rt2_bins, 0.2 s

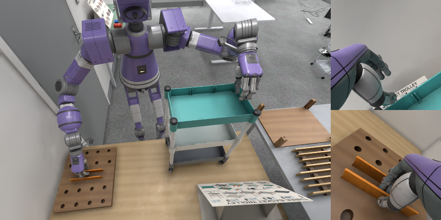R 400 -446 32, -1 1 -100, 98 -18 -1, 12, tips 15 33 125, 24 59 126, 6 61 126, -10 40 66. L 526 282 576, 32 -9 -94, -91 25 -33, 36, tips 15 -21 124, 23 -72 126, 6 -72 125, -10 -40 66. Base. Camera 843 -95 989, -61 18 -77, 29 96 0

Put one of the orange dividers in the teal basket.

0 128 128 124 128 128 128 245 128 130 128 128 125 128 128 126 128 128 128 128 128 128 128 128 128 128 160 128 128 128 128 128 128 128 128 128 128 128 128 128 128 128
